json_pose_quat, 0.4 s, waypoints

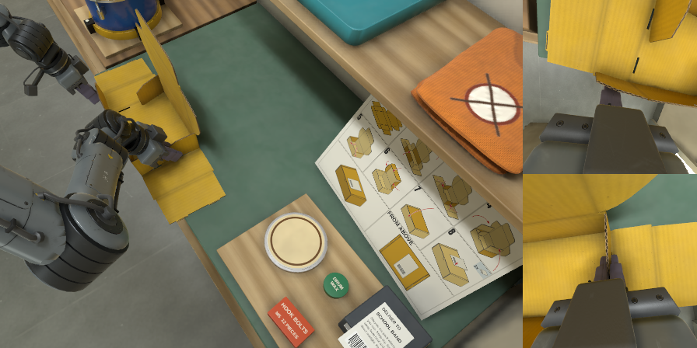R 380 -89 823, 53 0 -85, -1 -100 0, 7. L 287 179 839, 28 -15 -95, 0 -99 15, 0. Base. Camera 264 -652 1638, 28 41 -87, 83 -56 -1
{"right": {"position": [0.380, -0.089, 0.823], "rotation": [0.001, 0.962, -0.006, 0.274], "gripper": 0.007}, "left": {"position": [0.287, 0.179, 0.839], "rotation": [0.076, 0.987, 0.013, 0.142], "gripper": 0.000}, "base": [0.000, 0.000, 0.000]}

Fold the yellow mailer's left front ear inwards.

{"right": {"position": [0.370, -0.092, 0.809], "rotation": [0.001, 0.961, 0.000, 0.277], "gripper": 0.000}, "left": {"position": [0.324, 0.135, 0.845], "rotation": [0.075, 0.993, 0.009, 0.089]}}
